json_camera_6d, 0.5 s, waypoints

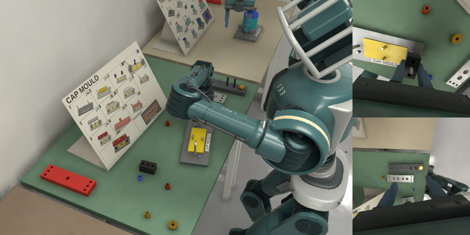R 242 -371 1509, 0 74 68, 99 11 -11, 70. L 92 -10 1441, 0 74 68, 16 -67 73, 29. Base. Camera 1046, 1 -74 -68
{"right": {"position": [0.242, -0.371, 1.509], "rotation": [0.154, -0.668, 0.728, 0.988, 0.107, -0.110], "gripper": 0.070}, "left": {"position": [0.092, -0.010, 1.441], "rotation": [-0.987, -0.105, 0.118, 0.158, -0.667, 0.728], "gripper": 0.029}, "base": [0.000, 0.000, 0.000]}

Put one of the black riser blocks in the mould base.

{"right": {"position": [0.242, -0.371, 1.509], "rotation": [0.154, -0.668, 0.728, 0.988, 0.107, -0.110], "gripper": 0.070}, "left": {"position": [0.092, 0.017, 1.466], "rotation": [-0.987, -0.107, 0.118, 0.159, -0.667, 0.728], "gripper": 0.000}, "base": [0.000, 0.000, 0.000]}
